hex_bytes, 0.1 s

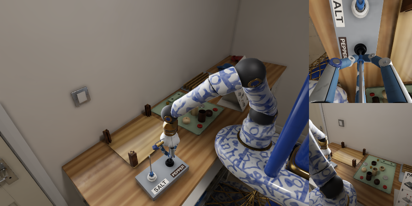R 33 708 586, -1 100 1, -18 -1 98, 11, tips 0 -14 146, 13 6 146, -10 6 146. Base. Camera 812, -3 56 83, 100 6 0

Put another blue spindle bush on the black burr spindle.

800800800800800800FFF7FA7B38268618398397B4839833800800800
